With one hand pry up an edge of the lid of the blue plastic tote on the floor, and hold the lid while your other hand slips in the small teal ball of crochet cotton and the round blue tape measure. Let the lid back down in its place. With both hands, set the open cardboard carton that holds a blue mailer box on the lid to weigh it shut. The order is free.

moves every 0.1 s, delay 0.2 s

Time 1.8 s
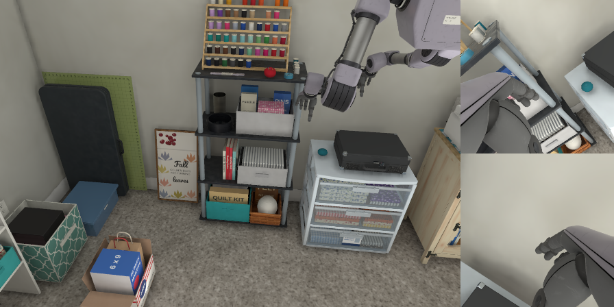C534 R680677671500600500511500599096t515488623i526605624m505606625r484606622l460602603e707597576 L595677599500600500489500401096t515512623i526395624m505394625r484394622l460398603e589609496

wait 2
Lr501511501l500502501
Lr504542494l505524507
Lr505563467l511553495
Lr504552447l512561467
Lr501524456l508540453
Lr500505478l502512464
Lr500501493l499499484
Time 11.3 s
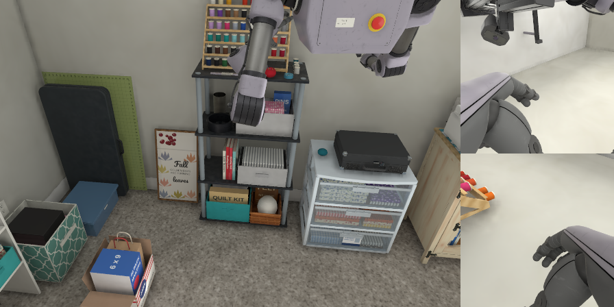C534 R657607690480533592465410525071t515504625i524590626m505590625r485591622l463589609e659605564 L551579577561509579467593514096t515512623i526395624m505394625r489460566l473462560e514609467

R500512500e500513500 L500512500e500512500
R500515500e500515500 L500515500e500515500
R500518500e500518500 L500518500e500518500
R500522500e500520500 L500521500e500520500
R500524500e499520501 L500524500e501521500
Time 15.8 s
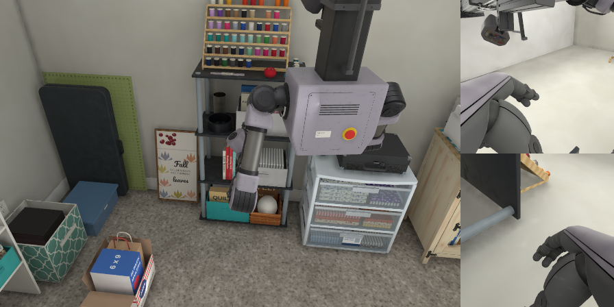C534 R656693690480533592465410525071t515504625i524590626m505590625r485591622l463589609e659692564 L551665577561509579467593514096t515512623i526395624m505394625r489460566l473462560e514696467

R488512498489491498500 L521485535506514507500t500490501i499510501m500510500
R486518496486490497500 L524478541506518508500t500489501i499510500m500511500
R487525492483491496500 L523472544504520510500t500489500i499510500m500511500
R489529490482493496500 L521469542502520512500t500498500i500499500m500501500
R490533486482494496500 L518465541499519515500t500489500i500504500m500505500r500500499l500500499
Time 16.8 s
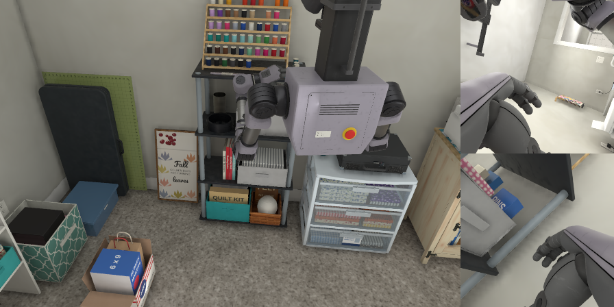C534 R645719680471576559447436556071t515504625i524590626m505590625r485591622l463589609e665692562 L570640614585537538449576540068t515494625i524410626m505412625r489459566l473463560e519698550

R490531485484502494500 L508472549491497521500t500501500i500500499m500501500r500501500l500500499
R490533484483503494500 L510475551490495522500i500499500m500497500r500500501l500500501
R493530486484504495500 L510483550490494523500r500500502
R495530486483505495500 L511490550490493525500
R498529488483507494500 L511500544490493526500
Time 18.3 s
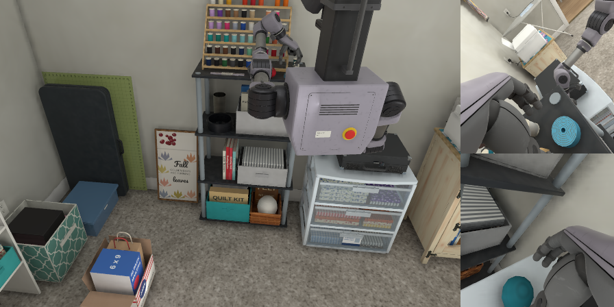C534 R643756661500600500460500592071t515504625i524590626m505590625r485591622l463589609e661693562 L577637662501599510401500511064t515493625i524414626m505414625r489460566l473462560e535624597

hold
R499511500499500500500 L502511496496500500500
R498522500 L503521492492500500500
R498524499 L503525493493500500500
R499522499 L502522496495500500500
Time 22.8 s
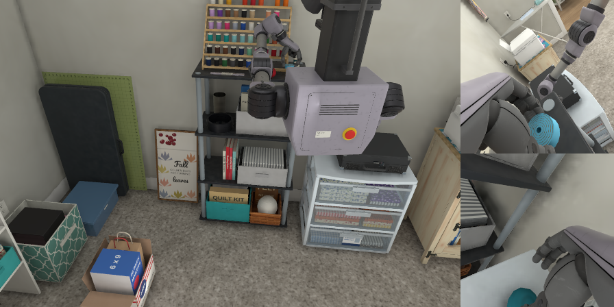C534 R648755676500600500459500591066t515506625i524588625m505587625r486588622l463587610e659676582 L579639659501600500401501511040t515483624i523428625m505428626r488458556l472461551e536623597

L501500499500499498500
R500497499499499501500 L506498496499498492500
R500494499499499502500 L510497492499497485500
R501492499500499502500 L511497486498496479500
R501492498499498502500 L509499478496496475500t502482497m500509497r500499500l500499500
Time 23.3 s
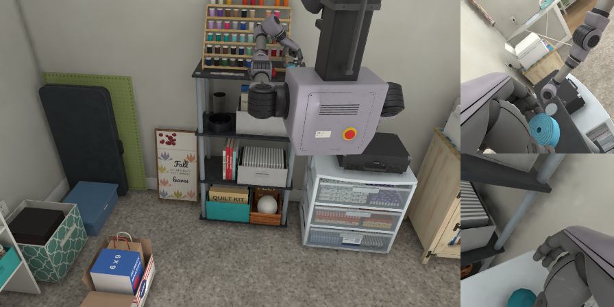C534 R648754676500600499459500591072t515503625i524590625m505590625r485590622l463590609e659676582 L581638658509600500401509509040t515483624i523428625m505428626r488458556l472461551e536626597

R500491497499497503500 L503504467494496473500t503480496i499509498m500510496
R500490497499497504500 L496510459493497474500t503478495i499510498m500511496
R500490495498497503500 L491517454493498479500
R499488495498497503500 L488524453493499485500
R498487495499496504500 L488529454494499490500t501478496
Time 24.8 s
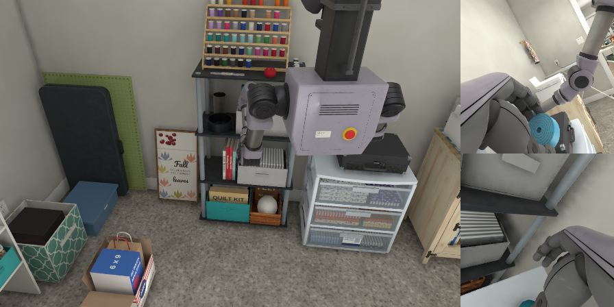C534 R644745670493600501446495584072t515503625i524590625m505590625r485590622l463590609e663685572 L575679601559580491420557482040t515483625i523428625m505428625r488457556l472460551e525701545

R505496504504500493500 L495550480501495509500t501482497i499508499m500508498
R505494504504500493500 L493550482501496510500t501484497i500507499m500507498
R505492505504500493500 L493550483501496510500
R506491505503500493500 L492549484502497510500t502482497m500509497
R507490505503500493500 L491550484503498511500t502480496i499509498m500510497
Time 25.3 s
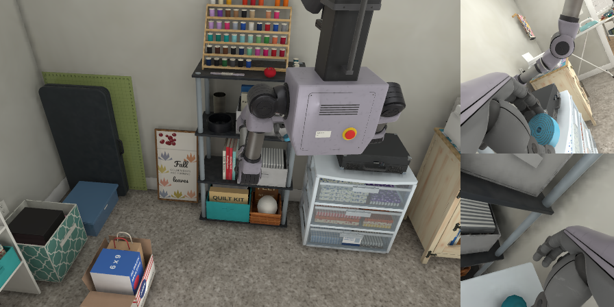C534 R646743672506599509446496584072t515503625i524590625m505590625r485590622l463590609e663687570 L572706590545589497413543475040t515483624i523428626m505428625r488457556l472460551e522708521

R507490504503499494500 L490550483503499511500t502483497i500508498m500509497
R507490503503499494500 L490549483503499511500t502480496i499509498m500510497
R506491503502500495500 L490549482503500511500t502478496i499510498
R505491503502500495500 L489549481503501511500m500511496
R505492502501500496500 L488547480503502510500
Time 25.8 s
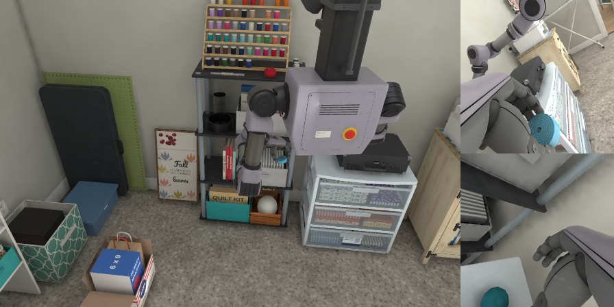C534 R650738674517598514445498583072t515503625i524590625m505590625r485590622l463590609e663687570 L567730582529596502408529474040t515483624i523428625m505428625r488457556l472460551e521708503

R504493501501500497500 L487547478503503510500
R504495501501500497500 L488545477503504510500
R503496501501500497500 L489540478503504510500
R502496501 L492531483502503508500
R502497501501500499500 L494521488501502505500t501479496m500510497
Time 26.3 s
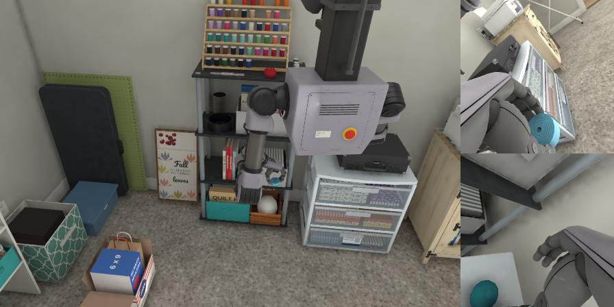C534 R653734675524596516445500583072t515503625i524590625m505590625r485590622l463590609e664687569 L559758570509599507403510480040t515483625i523428625m505428625r488457556l472460551e521706489

L497509495t501481496i500508498m500509497
L499502499t501484498i500507499m500508498
hold
hold
Lt501484497
hold
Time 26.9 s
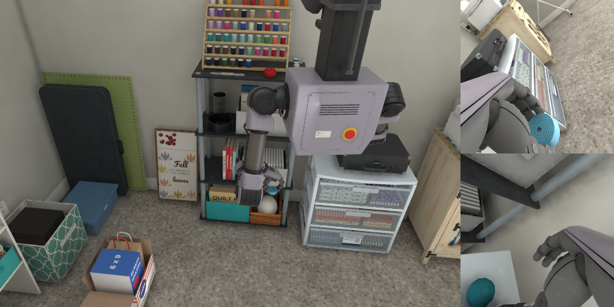C534 R654733676526595517445500583072t515503625i524590625m505590625r485590622l463590609e664687569 L557766566503600508402504483040t515483625i523428625m505428625r488457556l472460551e521704485

hold
L501500501
hold
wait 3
R500505500e499505501 L500505500e500505499
R500513500e500513501 L500513500e500513499
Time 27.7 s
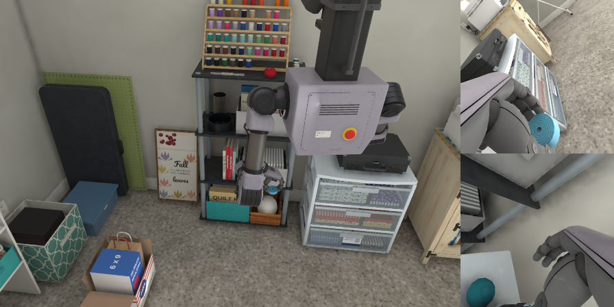C534 R654733676525595517445500583072t515503625i524590625m505590625r485590622l463590609e664687569 L557766566503600508402504483040t515483625i523427626m505427625r488457556l472460551e521704485

R500521500e499519501 L500521500e500519499
R500526500e499521501 L500526499e501521500
R500525500e499521501 L500524500e501521500
R500521500e500521500 L500520500e500521499
R500520500e500521500 L500520500e500521499
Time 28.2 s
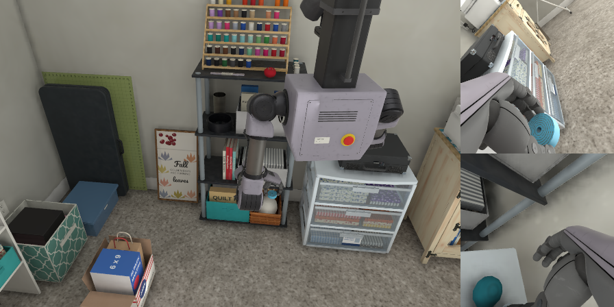C534 R654741676525595517445500583072t515503625i524590625m505590625r485590622l463590609e664694569 L557774566503600508402504483040t515483625i523427626m505427625r488457556l472460551e522711485

R500520500e500521500 L499521500e500521499
R500521500e500521500 L500521500e500521500
R500517500e500520501 L500517500e500520499
R500509500e501515501 L500509500e499515498
hold
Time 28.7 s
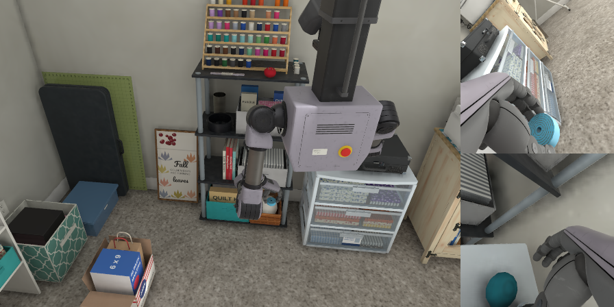C534 R654753676525595517445500583072t515503625i524590625m505590625r485590622l463590609e664706569 L557786566503600508402504483040t515483625i523428626m505427625r488457556l472460551e522723485

hold
hold
hold
R500503500
R499512499
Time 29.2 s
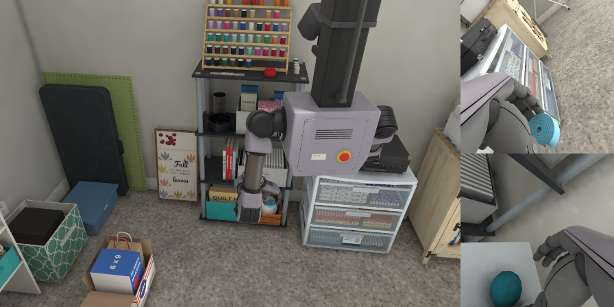C534 R654755676526595517445500583072t515503625i524590625m505590625r485590622l463590609e664709569 L557788566503600508402504483040t515483625i523427626m505427625r488457556l472460551e521727485

R499522499499500500500
R499527499
R500524500
R500519500
R500515500t500501500i500498500m500498500r500498500l501496501
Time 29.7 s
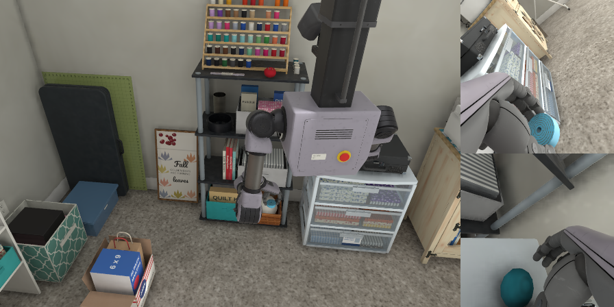C534 R653762676525595516445500583072t515503625i524590625m505590625r485590622l463590609e663709570 L557788566503600508402504483040t515483625i523427626m505427625r488457556l472460551e521727485

R500511500t500504500i499495500m500495500r500495500l502493501
R500506500
Rt500504500i500495500m500495500r500495500l501496500
Rt500504500i500495500m500495500r500495500l501497500
Rt500504500i500495500m500495500r500495500l501496500
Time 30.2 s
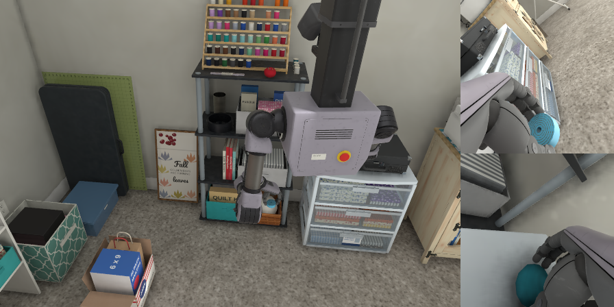C534 R653771675525595516445500583065t515506625i524586625m505586625r486587622l464583610e661709571 L557788566503600508402504483040t515483625i523427626m505427625r488457556l472460551e521727485

Rt500504500i500495500m500495500r500495500l501496500
Rt500504500i500495500m500495500r500495500l501497500
Rt500504500i500495500m500495500r500495500l501497500
Rt500504500i500495500m500495500r500495500l501496500
Rt500499500i500495500m500499500r500495500
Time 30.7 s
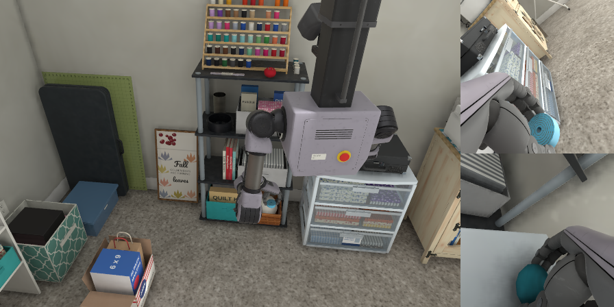C534 R653771676525595517445500583052t515511625i523579625m505579625r486579622l465578610e661709571 L557788566503600508402504483040t515483625i523427626m505427625r488457556l472460551e521727485

Rt500505500i500498500m500499500r500495500l501496500
Rt501514498i500496499m500498499
Rt502522497i499493499m500495499
R500499500i499491498
R499492500t501520497i499487498m500491498r500499500l500499500
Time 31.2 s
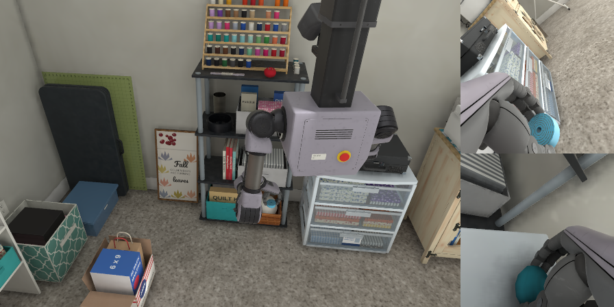C534 R653771675526595517445500583048t515513625i523576625m505577626r487572622l467573610e661709571 L557788566503600508402504483040t515483625i523427626m505427625r488457556l472460551e521727485

R500484500i499486498m500490498r500497500l501497500
R500478501m500490498
R500477501
R500480500
R500485500
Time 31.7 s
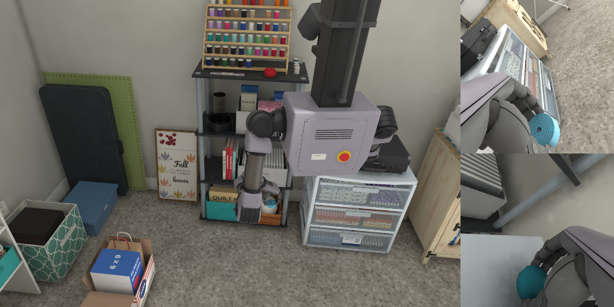C534 R653765676526595517445500583042t515517624i523573625m505575625r487570622l467570610e662710570 L557788566503600508402505483040t515483625i523427626m505427625r488457556l472460551e521727485

R500492500
hold
hold
R494494490503501504500 L500503497501501501500
R486489478506501508500 L499507494501502502500
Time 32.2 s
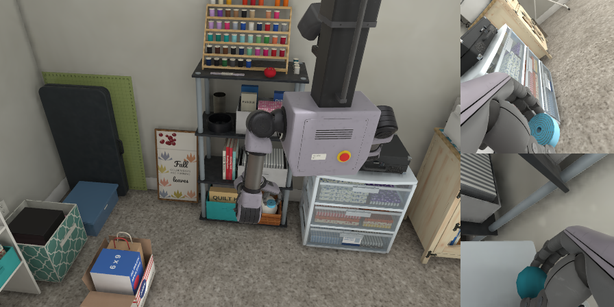C534 R653758676525595517445500583039t515518624i523572625m505574625r487569622l467569610e664709570 L557788566503600508402504483040t515483625i523427626m505427625r488457556l472460551e521727485

R480488465506499510500 L499509489501503502500
R474488458505496510500 L499510487501504502500
R473490456503494509500 L498512486501504502500
R473493456501492508500 L498513486502504503500
R474497455500490506500 L498513484502505503500
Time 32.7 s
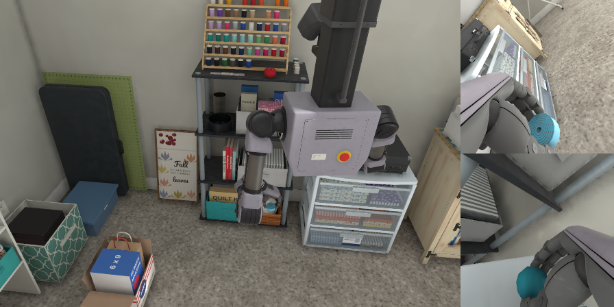C534 R645753663513596525444486582039t515519624i523572625m505573625r487569622l467569610e667718554 L557792562501600510401502487040t515483625i523427626m505427625r488457556l472460551e522726482

R474500453499488504500 L498514482501506503500
R474504453498487503500 L498514481501506503500
R474507454498486503500 L498513481502506503500
R476511455499487501500 L498512482502506502500
R476516455499487500500 L498512482501506502500
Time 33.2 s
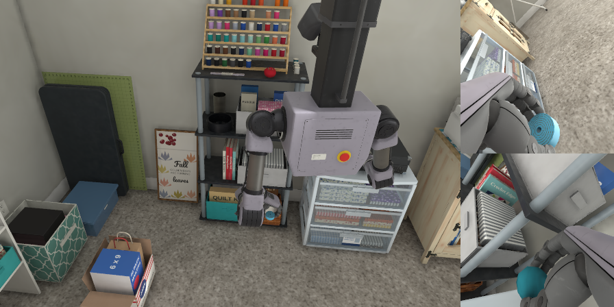C534 R630751638499596526432480570039t515519624i523572625m505573625r487569622l467569610e669724535 L556799553497599512400497497040t515483625i523427626m505427625r488457556l472460551e523724477

R474522457500489498500 L498511483501505503500
R473526461500493497500 L498509484501504502500
R474530468501500496500 L498507487500504501500
R474531473503506495500t502520496i499488497m500491498r500499500l500499500 L499506489500504501500
R479523483504510495500r500497500l501497500 L499504492501503501500
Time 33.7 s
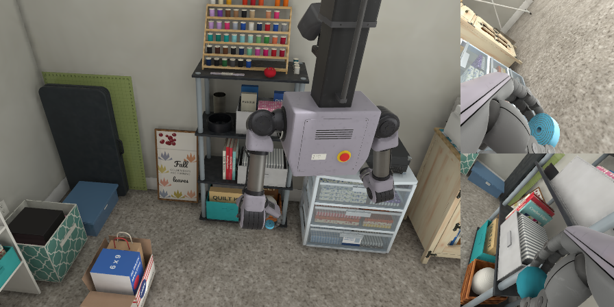C534 R617761615496597525419482555039t515519624i523572625m505573625r487569622l467569610e662728517 L555805544494599515400493506040t515483625i523427626m505427625r488457556l472460551e524722472

R487513491503510497500 L499503493
R495506497502507498500 L501502498500501501500
R499501500r500497499
R501499501500500500500 L501500502
hold
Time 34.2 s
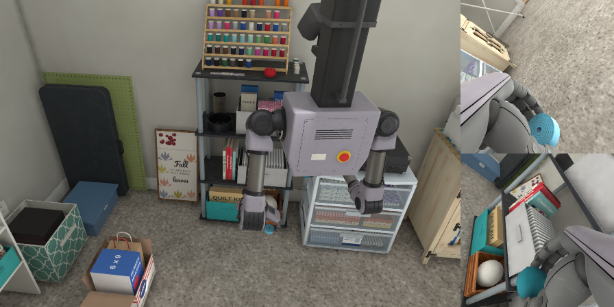C534 R608772607507595530426485565038t515519624i523571625m505572625r487567622l468567610e646730502 L554807540493598516401491511040t515483625i523427626m505427625r488457556l472460551e524721470

hold
hold
Lt502484498m500509497
B501501501
B503507503
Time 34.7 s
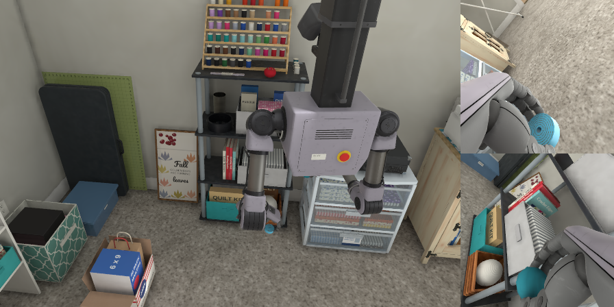C534 R608771607507595530426485565037t515519624i523571625m505572625r488566621l468566610e646730502 L554807540493598516401491511040t515483625i523427626m505427625r488457556l472460551e524721470

B506515507
B509523511
B512531514
B515538517
B517545520
